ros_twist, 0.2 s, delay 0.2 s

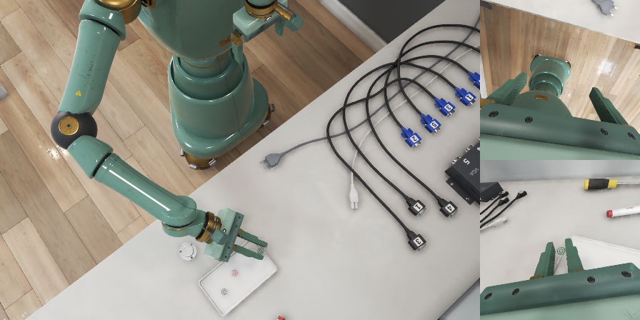R 691 -326 898, 75 47 -45, 53 -85 -1, 19. L 346 -43 1074, 0 0 -100, 0 -100 0, 110. Camera 780 -424 1844, -29 20 -94, 63 78 -3

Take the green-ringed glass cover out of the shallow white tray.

right_twist: {linear: {x: -0.114, y: 0.194, z: 0.028}, angular: {x: 0.00, y: 0.04, z: 0.53}}
right_gripper: {position: 0.017}
left_twist: {linear: {x: 0.000, y: 0.000, z: 0.000}, angular: {x: 0.00, y: 0.00, z: 0.00}}
left_gripper: {position: 0.110}
